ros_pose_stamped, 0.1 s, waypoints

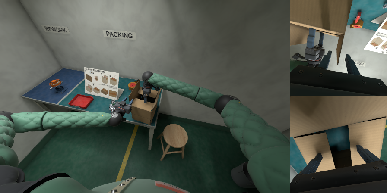R 766 40 219, 0 0 -100, -97 23 0, 110. L 673 177 276, 96 -23 -17, 24 97 1, 44. Base. Head 5 46. Camera 144 11 876, 69 6 -72, 8 -100 0
right_pose: {position: {x: 0.7660, y: 0.0396, z: 0.2194}, orientation: {x: -0.621, y: 0.784, z: 0.000, w: 0.001}}
right_gripper: {position: 0.1099}
left_pose: {position: {x: 0.6729, y: 0.1772, z: 0.2755}, orientation: {x: 0.094, y: 0.760, z: -0.075, w: 0.639}}
left_gripper: {position: 0.0443}
base: {forward: 0.0000, left: 0.0000, turn_left: 0.000}
head: {pan: 0.082, tilt: 0.799}

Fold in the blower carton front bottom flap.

right_pose: {position: {x: 0.7665, y: 0.0399, z: 0.2174}, orientation: {x: -0.621, y: 0.784, z: 0.001, w: -0.002}}
right_gripper: {position: 0.1100}
left_pose: {position: {x: 0.6934, y: 0.1714, z: 0.2756}, orientation: {x: 0.095, y: 0.763, z: -0.076, w: 0.635}}
head: {pan: 0.086, tilt: 0.798}
